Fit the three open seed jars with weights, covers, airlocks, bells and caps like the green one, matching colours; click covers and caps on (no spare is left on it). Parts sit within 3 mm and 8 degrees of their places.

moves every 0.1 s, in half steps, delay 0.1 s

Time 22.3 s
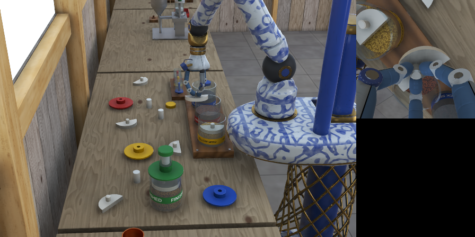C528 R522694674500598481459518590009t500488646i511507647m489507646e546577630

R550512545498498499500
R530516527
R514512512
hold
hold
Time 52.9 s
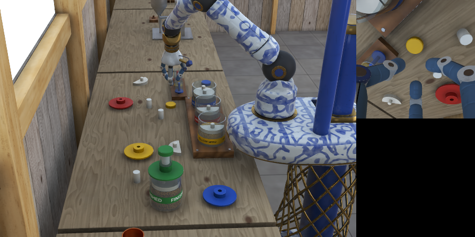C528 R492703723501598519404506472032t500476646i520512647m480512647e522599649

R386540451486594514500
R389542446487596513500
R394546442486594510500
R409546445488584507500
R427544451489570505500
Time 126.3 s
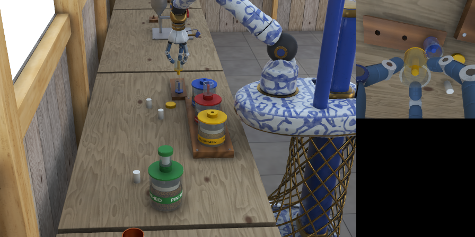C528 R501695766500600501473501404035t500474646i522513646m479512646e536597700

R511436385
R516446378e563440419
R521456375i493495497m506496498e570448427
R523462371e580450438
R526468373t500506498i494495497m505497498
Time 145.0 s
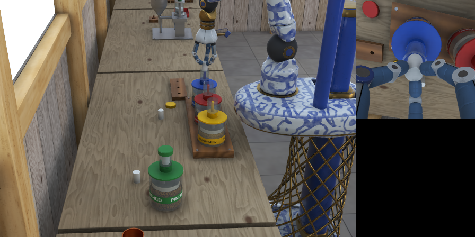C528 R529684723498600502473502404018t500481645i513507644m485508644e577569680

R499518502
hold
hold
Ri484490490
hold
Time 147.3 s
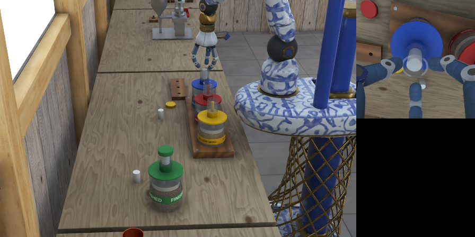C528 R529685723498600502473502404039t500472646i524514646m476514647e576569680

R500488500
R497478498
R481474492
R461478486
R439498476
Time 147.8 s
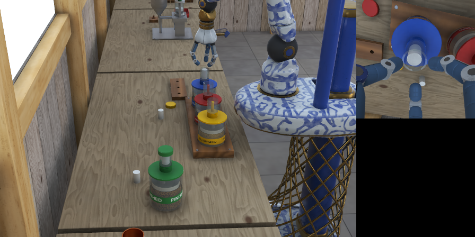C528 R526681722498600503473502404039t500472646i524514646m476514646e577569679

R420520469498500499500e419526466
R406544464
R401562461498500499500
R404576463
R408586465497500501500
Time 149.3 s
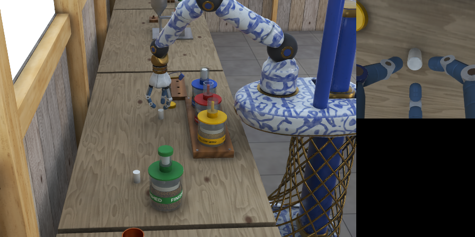C528 R483723706500600501473501404039t500472646i524514646m476514646e528603671

R499512502
R498524503499500502500
R499528502
R500524500
R502514501
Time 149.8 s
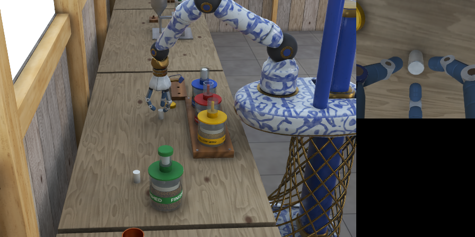C528 R482728706500600500473500404039t500472646i524514646m476514646e526606672

R500504500
hold
hold
R500502500t500502500i498499500m502499500
Rt500508500i493496500m507496500
R500502500t500502499i497498499m503498499
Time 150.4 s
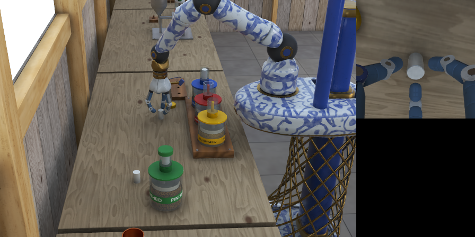C528 R482729706499600500473500404038t500473646i523514646m476513646e526606673

Rt500509497i488493495m513493495
Rt500502500i498499500m503499500
Ri498499501m502499501
Rt500499501i500500501m500500501
R500498500t500510496i486492493m514492493
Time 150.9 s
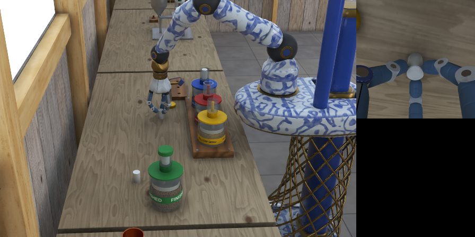C528 R482729706499600500473500404024t500479646i517510646m483510646e526606673

R500492500t500519491i477486485m524486485
R500484500t500519490i478487485
R500470500t500517492i480488488m519489488
R503454499t500515492i482490489m517490489
R509432497t500514493i483490490m516490490e531460482
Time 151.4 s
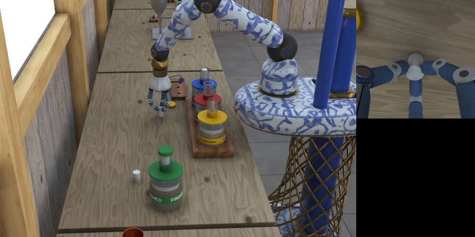C528 R482726706499600500473500404017t500481645i514508644m487508644e527604672

R517412492i484490491m515491491
R533398486t500513494
R548388482i484491491m514491492
R564390475i484491491m514492492
R576398471i485491491e605428486
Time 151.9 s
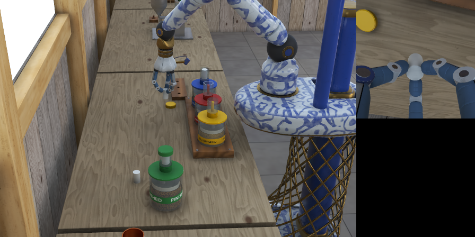C528 R491699702498600500473500404018t500481645i514508645m487508645e548583667

R587404466t500512494m514492492e620432496
R595414462m513492492e634436519
R601430459
R604444459
R595466465
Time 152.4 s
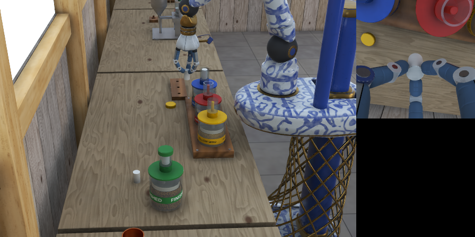C528 R513678693498600500473499404018t500481645i514508645m487508645e577569672

R579488471
R552508479
R529518488
R511514495
hold
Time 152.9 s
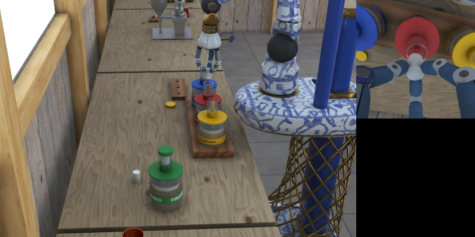C528 R531676686499600500473500404018t500481645i514508645m487508645e598567689

hold
hold
R499506497501500498500
R499514497504500498500
R499520497
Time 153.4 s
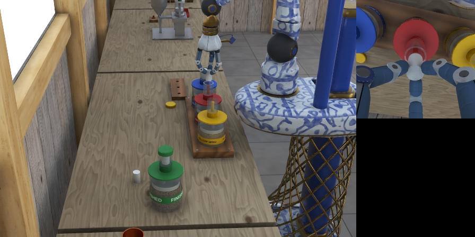C528 R531677686500600501473501404018t500481645i514508645m487508645e597567688

R498526499
R500530500
R500530500
R500524500
R499518502
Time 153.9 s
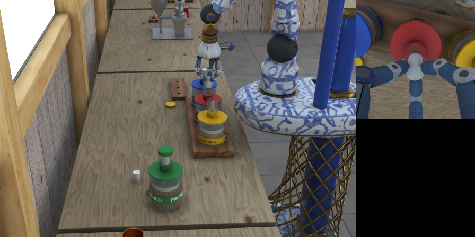C528 R531685685501600502473502404018t500481645i514508645m487508645e590567681

hold
hold
hold
Rt500509496i489493494m510494495
Rt500503499i496497499m503498499
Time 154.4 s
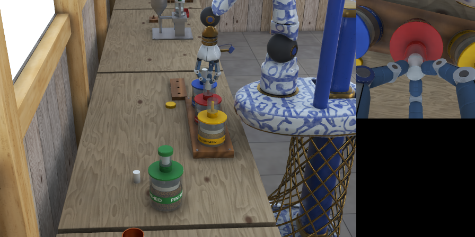C528 R531686686501600502473502404018t500481645i514508645m487508645e588567679

Rt500499500i501500500m499500500
Rt500499500i501501500m499501500
Rt500498499i501501499m499501499
Rt500498500i502501500m498501500
Rt500494500i506503500m494504500
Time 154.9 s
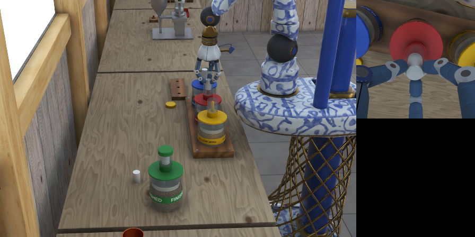C528 R531686686501600502473502404023t500479645i516510645m485509645e588567679

Rt500494501i506504501m493504501
Ri506503501m493503501
Rm496502501
Ri502501501m497501501
hold
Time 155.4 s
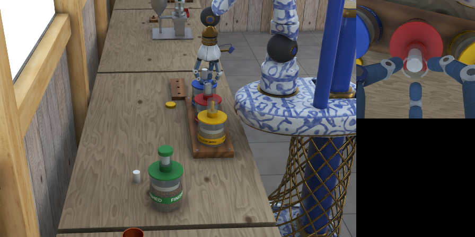C528 R531686686501600502473502404037t500473646i523513646m477513646e588567679

hold
R500496500
R500492500
hold
R500498500
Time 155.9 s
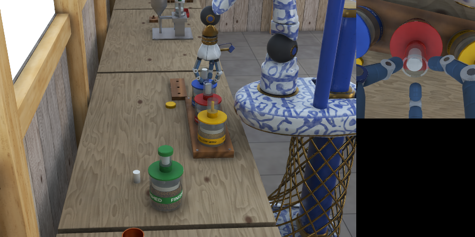C528 R531685686500600501473502404039t500473646i524514647m476514647e589567680

hold
hold
R499488497
R494478491
R481478471
R464484445
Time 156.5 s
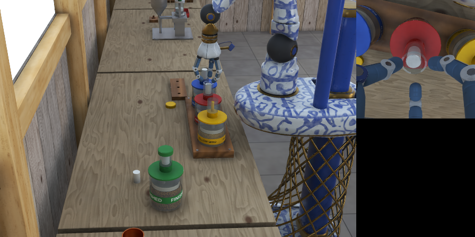C528 R530682684500600502473502404039t500473646i524514647m476514647e590567681

R448496420
R437510403
R429524393
R427532389
R429536390
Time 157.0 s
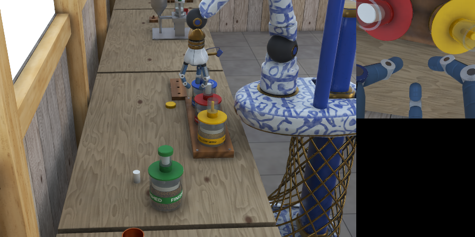C528 R516684663501600503473503404039t500473646i524514647m476514647e578570665

R427540389e438550413
R428542392496500502500e443556419
R428546392
R430548392
R431550394
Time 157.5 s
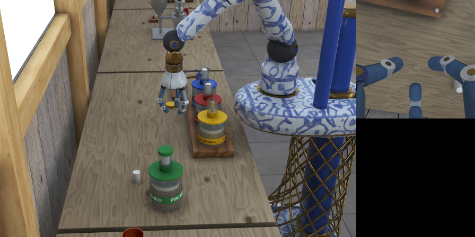C528 R496694634501600502473502404039t500473646i524514647m476514647e561584642

R428554395
R430556396
R432558400496500502500
R434562404
R443560416
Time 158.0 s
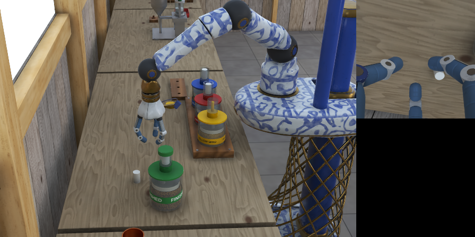C528 R477708606501600502473502404039t500473646i524514647m476514647e545609628

R455556434
R469548456
R480536475
R489518491
R497506498
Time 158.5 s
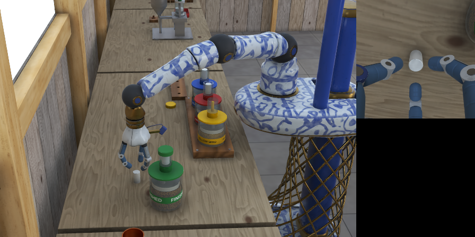C528 R466723590501600501473501404039t500473646i524514647m476514647e535635624

hold
R499500502499500502500
hold
hold
hold
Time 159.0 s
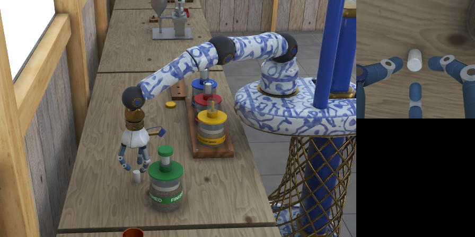C528 R466723590500600500473500404039t500473646i524514647m476514647e535634624

hold
R499510502
R496522502
R496528502
R499524502
R502514501
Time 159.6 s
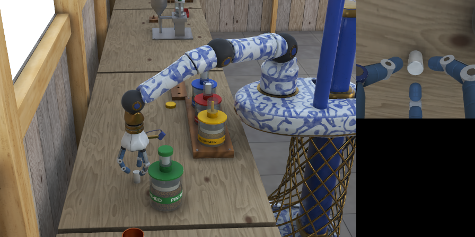C528 R465727590500600500473500404039t500473646i524514647m476514647e534637624

R500504500
hold
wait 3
R500502500t500505500i495497500m504498500
Rt500509500
R500502500t500504500m505498500
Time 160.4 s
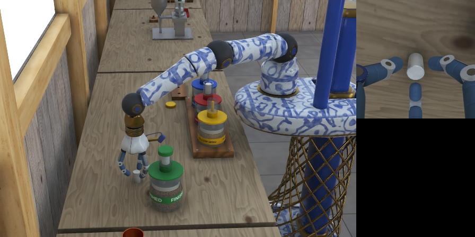C528 R465729590500600500473500404035t500475646i522513647m477513647e534638624

Rt500504500i495497500m505497500
Rt500503500m504497500
Rt500501500i497499499m502498499
Rt500507497i490495495m509495495
R500498500t500501500i498499499m502499499
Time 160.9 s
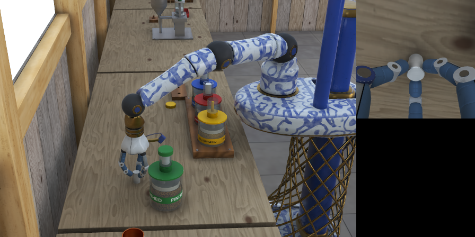C528 R465729590500600500473500404023t500481646i517510647m483510647e534638624

R500492500t500504499i494497498m506497498
R500484500t500508497i490494496m511494496e503494495
R503472502t500511495i486492493m514492493e509480494
R509458508t500510496i488493494m512493494e513460494
R524444521t500508497i490494495m510494495
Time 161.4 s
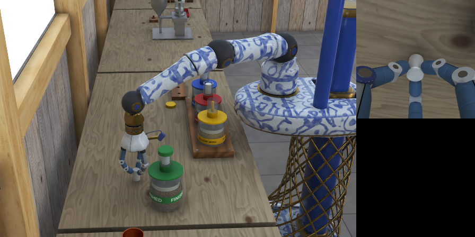C528 R466725591500600500473500404018t500482646i514508646m485509646e536633623

R537430534t500507497i492495496m509495496
R555420548t500506497i493496496m508496496
R567418561t500505498i494497497m507496497
R577418568m506496497
R580420572
